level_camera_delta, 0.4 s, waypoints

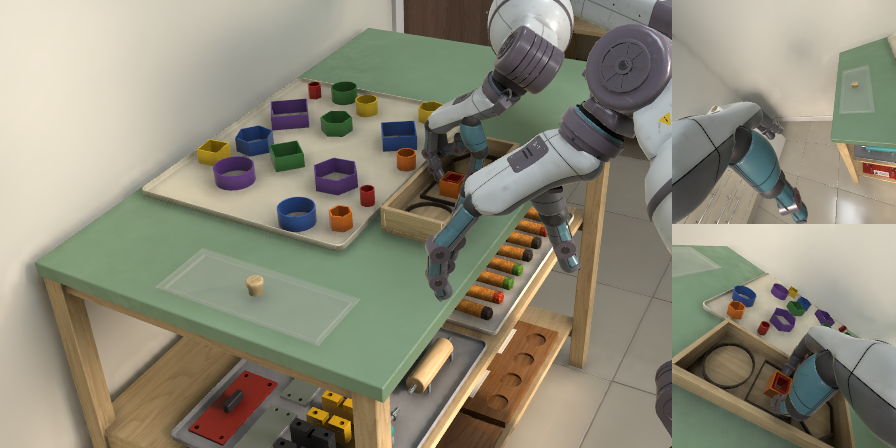R 155 797 1366, 0 100 -2, -85 1 53, 20, tips 21 29 153, 23 84 155, 9 55 80. L 147 586 799, 0 100 0, 99 0 13, 119, tips 22 14 152, 30 -130 154, 6 -130 154. Base. Camera 843, -3 54 84, 100 6 0

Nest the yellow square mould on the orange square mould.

R498472501500500500505t501498500i499504500m500499510 B500500500
